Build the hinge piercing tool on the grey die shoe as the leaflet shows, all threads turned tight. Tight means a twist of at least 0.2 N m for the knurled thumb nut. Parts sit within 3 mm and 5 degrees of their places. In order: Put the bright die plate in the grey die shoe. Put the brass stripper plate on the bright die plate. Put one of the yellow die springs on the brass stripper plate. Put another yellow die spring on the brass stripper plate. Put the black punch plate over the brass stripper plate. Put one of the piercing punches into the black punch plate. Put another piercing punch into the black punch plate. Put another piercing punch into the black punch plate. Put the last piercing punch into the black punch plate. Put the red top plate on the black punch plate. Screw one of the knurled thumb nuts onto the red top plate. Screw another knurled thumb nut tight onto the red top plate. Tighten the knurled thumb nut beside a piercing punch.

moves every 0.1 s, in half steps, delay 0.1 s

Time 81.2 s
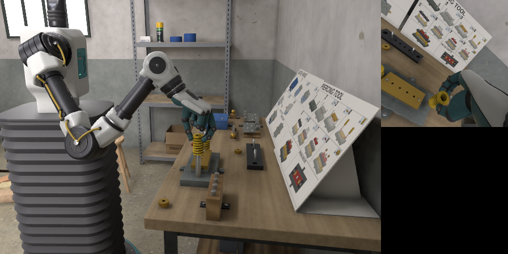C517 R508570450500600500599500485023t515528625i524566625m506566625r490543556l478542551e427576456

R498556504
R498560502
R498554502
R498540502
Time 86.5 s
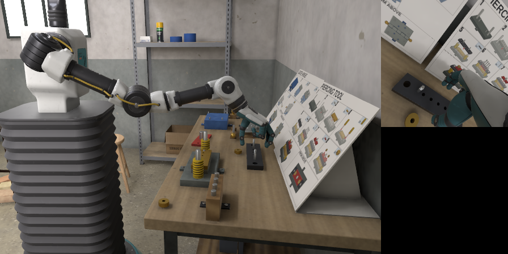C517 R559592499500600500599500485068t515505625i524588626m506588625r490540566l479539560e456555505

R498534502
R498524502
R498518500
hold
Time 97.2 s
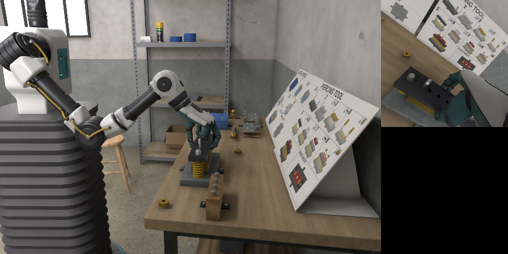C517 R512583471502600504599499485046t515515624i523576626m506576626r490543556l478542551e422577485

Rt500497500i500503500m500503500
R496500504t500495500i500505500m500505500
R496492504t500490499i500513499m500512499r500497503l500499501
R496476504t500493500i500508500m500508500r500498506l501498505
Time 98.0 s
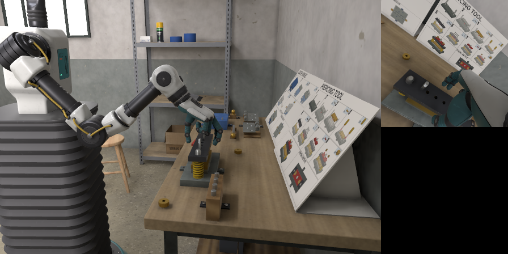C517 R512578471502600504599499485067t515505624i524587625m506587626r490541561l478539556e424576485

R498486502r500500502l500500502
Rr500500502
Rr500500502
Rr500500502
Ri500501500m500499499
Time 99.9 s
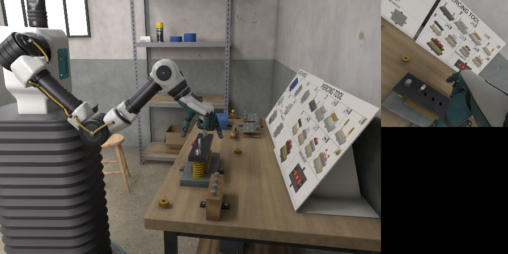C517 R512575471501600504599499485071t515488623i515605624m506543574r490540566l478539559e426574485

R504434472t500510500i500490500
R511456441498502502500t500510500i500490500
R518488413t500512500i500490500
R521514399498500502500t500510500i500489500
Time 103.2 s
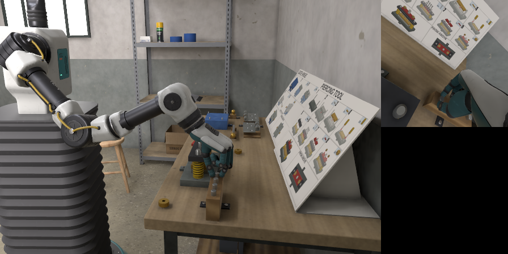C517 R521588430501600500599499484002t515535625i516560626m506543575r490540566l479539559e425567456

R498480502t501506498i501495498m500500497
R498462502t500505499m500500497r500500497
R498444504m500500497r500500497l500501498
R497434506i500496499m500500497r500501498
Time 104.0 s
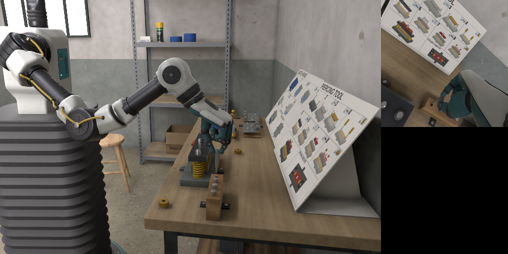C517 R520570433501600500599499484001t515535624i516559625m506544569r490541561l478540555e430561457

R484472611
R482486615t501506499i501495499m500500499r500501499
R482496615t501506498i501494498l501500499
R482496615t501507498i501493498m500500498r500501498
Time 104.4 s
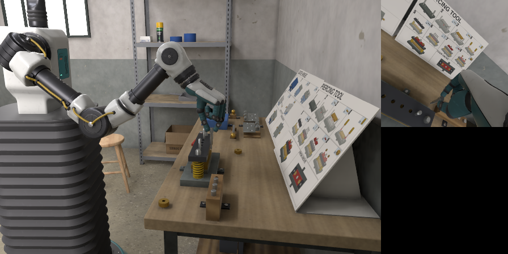C517 R518563453501600500599499484001t515535624i516559625m506544568r490541561l478540555e433564472

R485498607t501508498i501492498m500500498l500500498
R485500597t501507498i501494498m500500498r500500498
R490506569i501493498
R492508541t501505499i501495499
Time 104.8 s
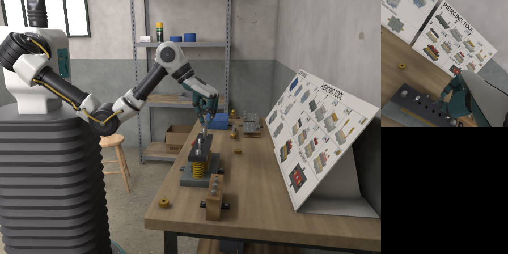C517 R515563475501600500599499484000t515536624i516558626m507544566r490542559l478541553e432567491

R496506518m500500501r500500501l501500501
Rt500505499
hold
hold
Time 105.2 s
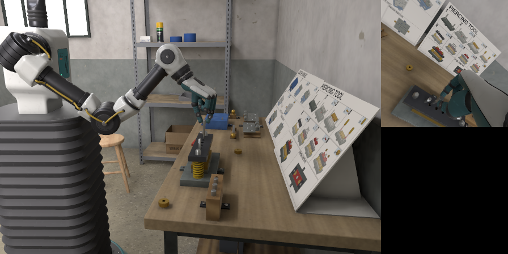C517 R514565480501600500599499484001t515535625i516559626m507544567r490542559l479540554e431568496

hold
hold
R496496502498500498500
R492498501499500494500
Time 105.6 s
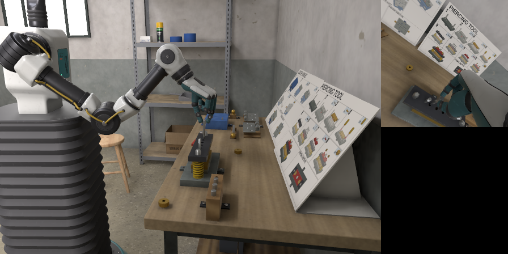C517 R514565480501600500599499484001t515535625i516559626m507544567r490542559l479540554e431568496

R490498503499500492500
hold
hold
R500498502
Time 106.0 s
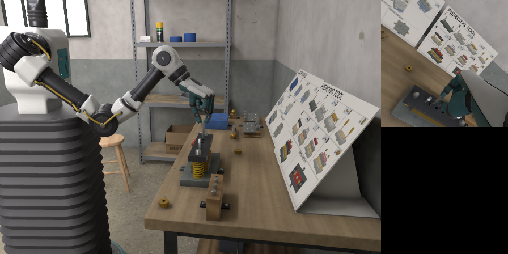C517 R513565480505600499599495484001t515535625i516559626m507544567r490542559l479540554e429570497

R500500502
R498502502
R496502502
R498504502
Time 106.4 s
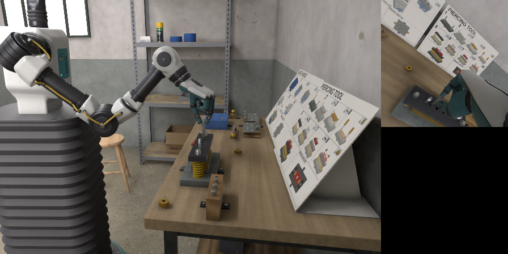C517 R513566480504600499599496484001t515535625i516559626m507544567r490542559l479540554e429570497

R498506502
R498508502
R498508502
R498508502
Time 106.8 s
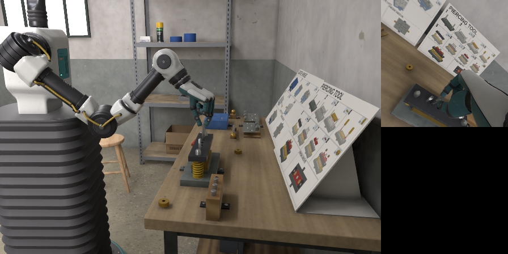C517 R513568480504600499599496484001t515535625i516559626m507544567r490542559l479540554e428571497

R498508502
R498508502
R498508502
R498508502
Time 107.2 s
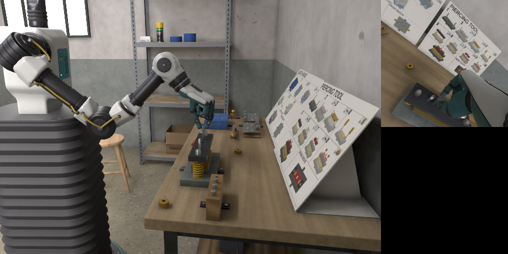C517 R513570480504600499599496484001t515535625i516559626m507544567r490542559l479540554e427572497

R498508502
R498510502t501505498m500500501r500500501l500500501
R498508502
R498508504
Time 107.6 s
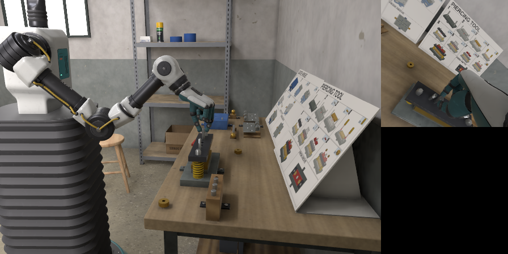C517 R513573480504600499599496484001t515535625i516559626m507544567r490542560l479540554e426573497

R498508504
R498510502
R498508502
R498508502
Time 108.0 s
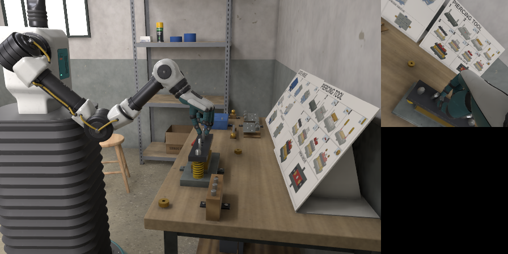C517 R513575480504600499599496484001t515535624i516559626m507544568r490542560l479540555e425574497

R498506502
R498506502
R498504502
R498504502
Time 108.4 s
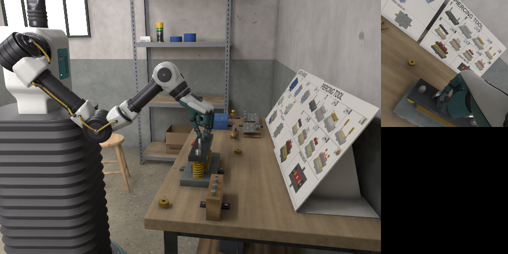C517 R513577480504600499599496484001t515535624i516559626m507544568r490542560l479540555e424575497

R498504502
R498504502
R498502502
R498500502
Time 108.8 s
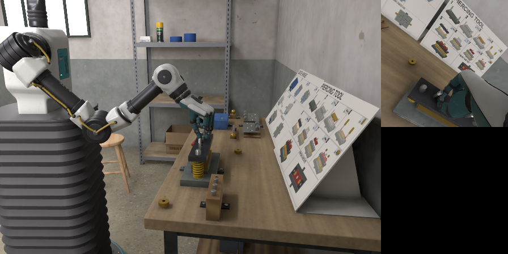C517 R513579480504600499599496484001t515535624i516559626m507544568r490542560l479540555e423576497

hold
hold
Rt501503499i500496498
Rt500501500i500499500
R498496504t500499500i500501500
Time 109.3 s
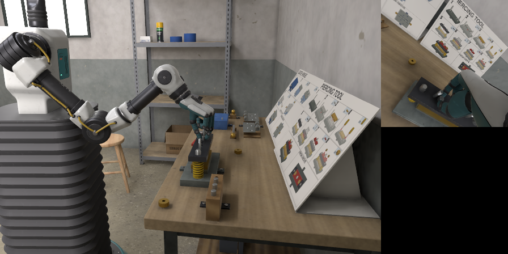C517 R513579480504600499599496484001t515535624i516559626m507544568r490542560l479540555e423576497

Rt500497500i500503500
Rt500495500i500505500
R498496502t500492500i499507499m500500502r500500502l500500502
Rt500494500i499504500
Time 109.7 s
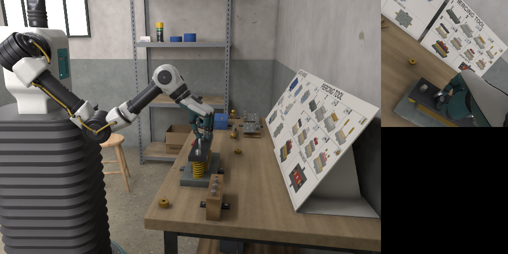C517 R513579480504600499599496484005t515533624i516562626m507544568r490542560l479540555e423576497

Rm500500502
Rt500499500m500500502r499500502l500500502
Rm500500502
Rt500501500m500500502r500500502
R498494502m499500502l500499501
R498490502m499500502r500499501
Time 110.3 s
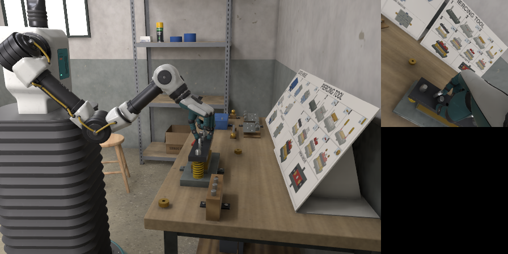C517 R513579480504600499599496484013t515527624i515566626m507544572r490542564l478540558e423576497

R498476502m500500502r500499501
R498458500l501500501
R501434492m500500501r500499501l501500501
R502420476
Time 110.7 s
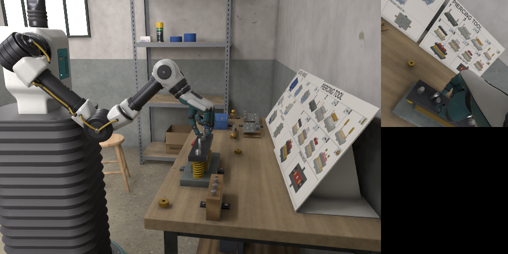C517 R513575480504600499599496484012t515528624i515566626m506544574r490541565l478539559e425574497

R505438442
R508468408500498502500
R510498388
R510514384500500502500
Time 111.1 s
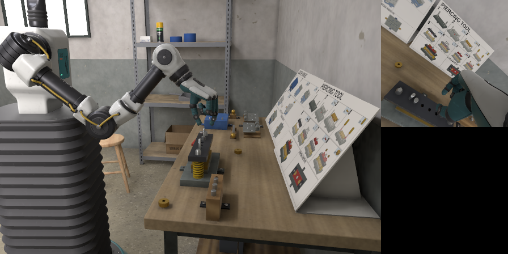C517 R515564466504600499599496485012t515528624i515566626m506544574r490540566l479539560e431569486

R510522388500500502500
R509522392500500502500
R509522392
R509526392500500502500
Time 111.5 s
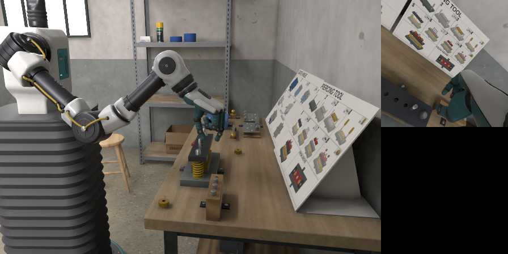C517 R517569443501600499599499485012t515528624i515566626m506544574r490540566l479539560e430566465

R509532398
R508536414
R505536448500500500500
R500532482
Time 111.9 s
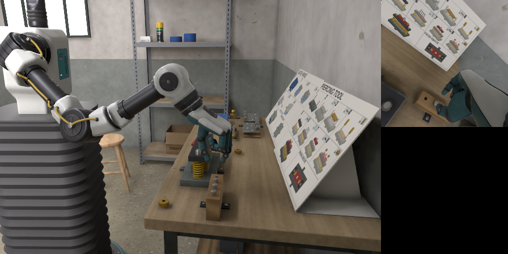C517 R519575425500600500599500485012t515528624i515566626m506544574r490540566l479539560e427561452

R498520502
hold
hold
hold
hold
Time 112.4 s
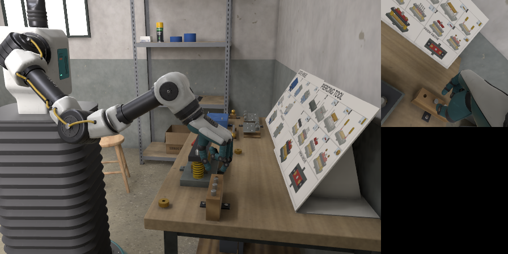C517 R519580422500600500599500485012t515528624i515566626m506544574r490540566l479539560e426562451

R500506500
R498518500
R498524500
R498524502
R498522502
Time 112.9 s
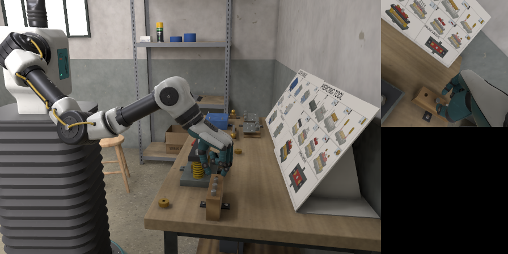C517 R520584422500600500599500485012t515528624i515566626m506544574r490540566l479539560e425563451

R498518502
R498506502
hold
hold
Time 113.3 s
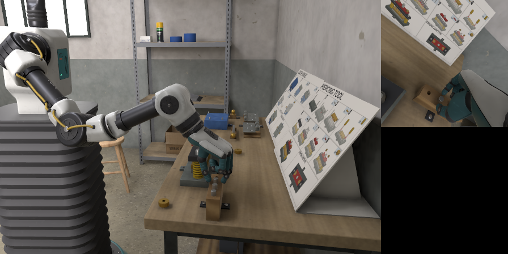C517 R520588422500600500599500485012t515528624i515566626m506544574r490540566l479539560e425564451

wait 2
Rt500504500i501493499
hold
Rt500504500i501494500
Rt500504500i500496500
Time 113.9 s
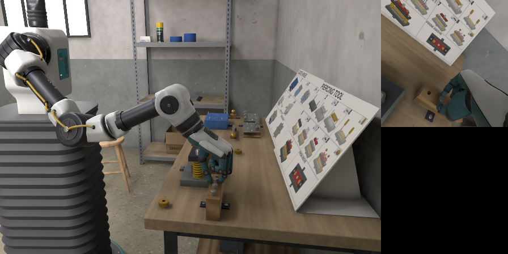C517 R520588422500600500599500485006t515531624i516560625m506544574r490540566l479539560e424564451

Rt500504500i500496500
Rt500504500i501495500
Rt500502499i500497499
Rt500506498i501493497m500500498r500501498l500500498
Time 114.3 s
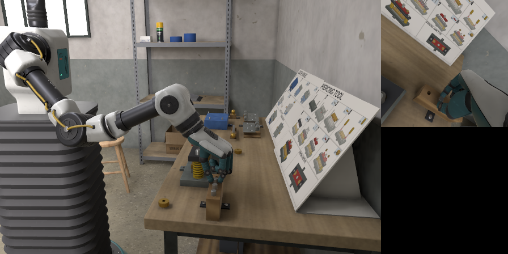C517 R520588422500600500599500485002t515534625i516558626m506544574r490540566l479539560e425564451

R498488502i501493497m500500497r500500497
R498472504t500508498i501492498m500500497r500500497l501500497
R498452504t501508498m500500497r500500497
R498438504m500500497r500500497l501500498
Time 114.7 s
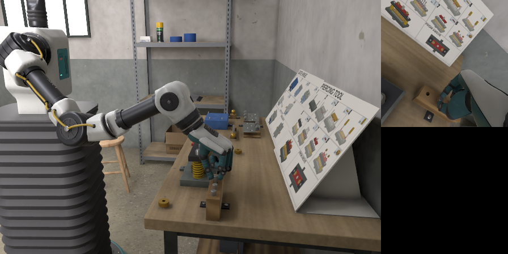C517 R520585422500600500599500485001t515534624i516557626m506544571r490540563l479539557e425564451

R495424510t501507498m500500497r500500497l500500498
R494408524
R492406547m500500497r500501497l500500498
R489414575
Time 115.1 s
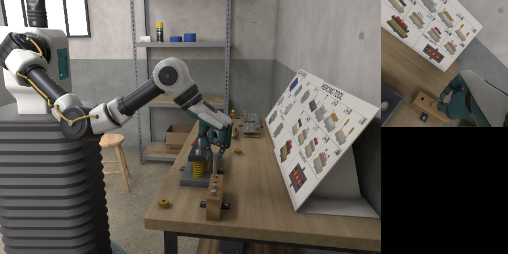C517 R519569425500600500599500485001t515534624i516556626m506544568r490540560l479539555e428560451

R486436595
R485452607m500501498r500501499l500501499
R484462613
R484466613
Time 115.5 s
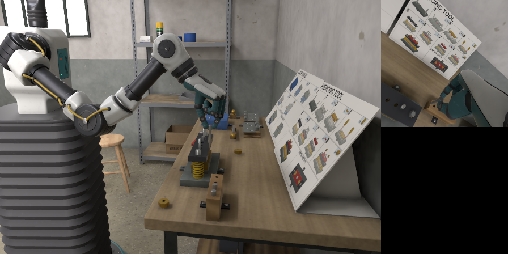C517 R517557444501600500599499485002t515534624i516556626m506545565r490541558l479540553e433560461

R484472615
R484480615
R485504601
R490540573
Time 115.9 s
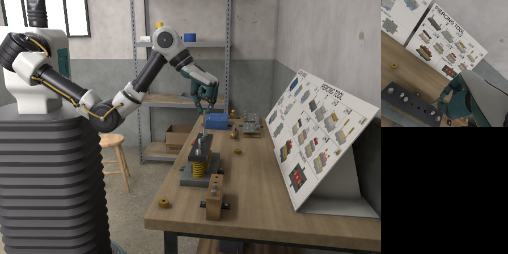C517 R514553464501600500599499485002t515534624i516556626m506545565r490542558l478541553e437561481

R493560538
R495554516
R498530504
R498514502
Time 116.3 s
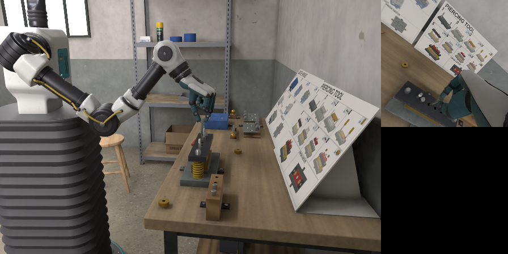C517 R513563474500600500599500485002t515534624i516556626m506545565r490542558l478541553e432567490

hold
hold
hold
R498496502500500498500
R498498502498500496500
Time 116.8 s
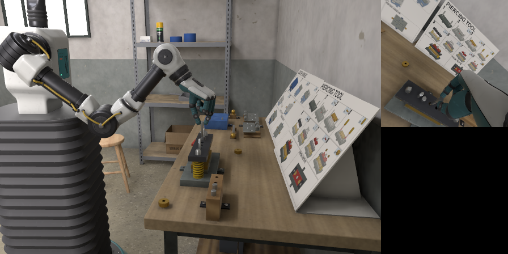C517 R513565474500600500599500485002t515534624i516556626m506545565r490542558l478541553e431569490

R498498502498500496500
hold
R500498502500500498500
R500502502
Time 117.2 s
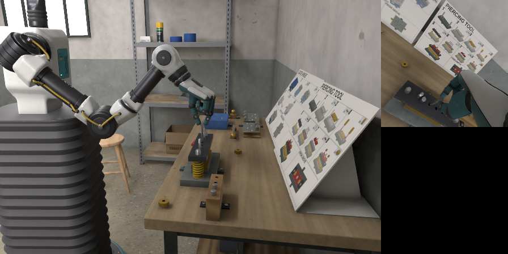C517 R513565474502600499599498485002t515534624i516556626m506545565r490542558l478541553e430569491

R498504502
R498504502
R498504502
R498506502
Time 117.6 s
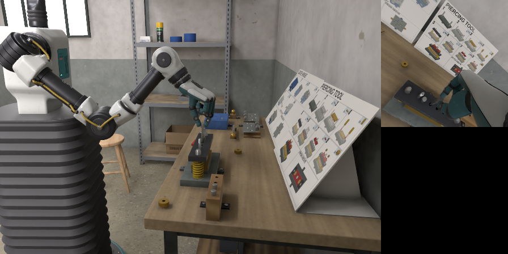C517 R513566474503600499599497485002t515534624i516556626m506545565r490542558l478541553e430570491

R498508502
R498510502
R498510502
R498508502
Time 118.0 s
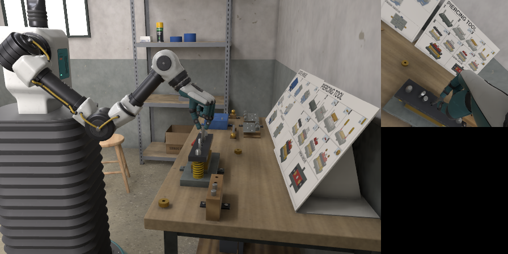C517 R513569474503600499599497485002t515534624i516556626m506545565r490542558l478541553e429571490

R498508502
R498508502
R498508502
R498508502
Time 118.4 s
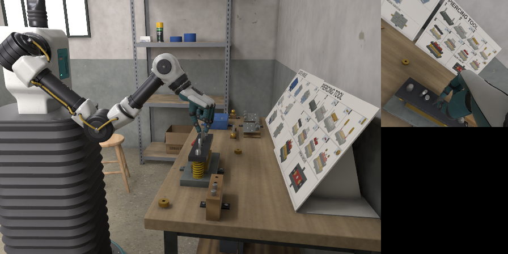C517 R513571474503600499599497485002t515534624i516556626m506545565r490542558l478541553e427572490

R498510504
R498508504
R498508502
R498508502t502507498r499501499l500501499
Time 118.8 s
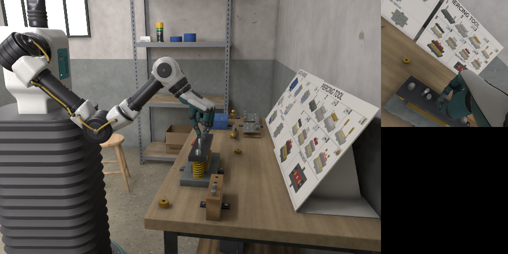C517 R513574474503600499599497485002t515534624i516556626m506545565r490542558l478541553e426574491

R498508502
R498508502
R498508502
R498506502
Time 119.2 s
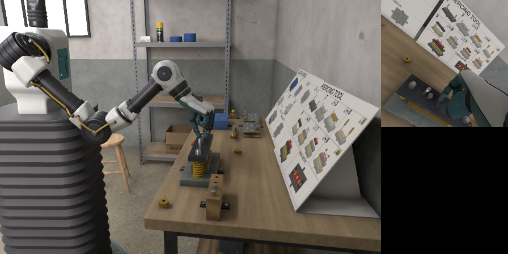C517 R513576474503600499599497485002t516534624i516556626m506545565r490542557l478542552e425575490

R498504502
R498502502
R498504502
R498496502
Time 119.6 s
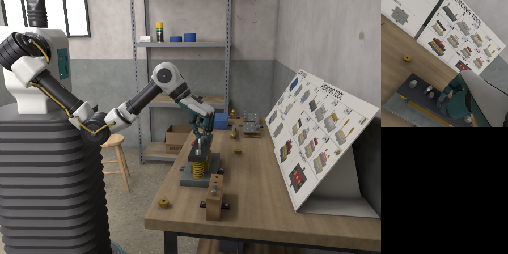C517 R513577474503600499599497485002t516534624i516556626m506545565r490542557l478542552e424575490

hold
hold
hold
hold
